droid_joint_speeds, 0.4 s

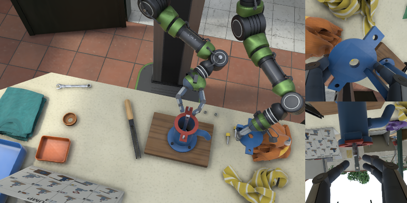R joints -62 18 59 -75 -103 6, 519 120 239, 96 -6 -26, 6 100 0, 30, tips 0 -25 145, 12 23 147, -12 23 146. L joints 31 15 76 51 -91 89, 550 370 160, 11 -16 -98, 49 -85 20, 66, tips 0 43 143, 12 -41 145, -12 -39 145. Torso joints 831. Camera 1038 64 1277, -45 -8 -89, -18 98 1

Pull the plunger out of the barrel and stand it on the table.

[0.00, -0.01, 0.01, 0.00, 0.00, 0.00, 0.76, 0.000, 0.000, 0.000, 0.000, 0.000, 0.000, 0.000, 0.000, 0.000, 0.00, 0.00, 0.00, 0.00, 0.00, 0.00, 0.59, 0.000, 0.000, 0.000, 0.000, 0.000, 0.000, 0.000, 0.000, 0.000, 0.000]
